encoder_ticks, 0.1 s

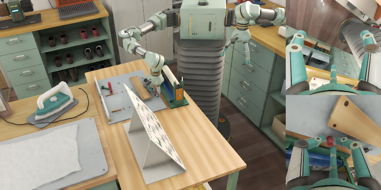R joints 88 40 -97 96 -124 113 -11, 477 -240 933, -19 -10 -98, -84 -49 21, 27, tips 0 -33 147, 14 8 147, -14 8 147. L joints 109 47 -81 117 -115 130 -62, 400 211 1154, 0 0 -100, 0 -100 0, 142, tips 0 82 147, 71 -41 147, -71 -41 147. Torso joints 400. Base. Camera 1751 65 1875, -77 -23 -59, -23 97 -9
3049,2502,940,3140,636,3331,1920,27,0,-33,147,14,8,147,-14,8,147,3287,2578,1125,3384,744,3527,1339,142,0,82,147,71,-41,147,-71,-41,147,400,0,0,2048

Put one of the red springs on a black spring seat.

3048,2502,940,3141,636,3331,1921,22,0,-30,147,12,7,147,-12,7,147,3287,2578,1125,3384,744,3527,1339,142,0,82,147,71,-41,147,-71,-41,147,400,0,0,2048
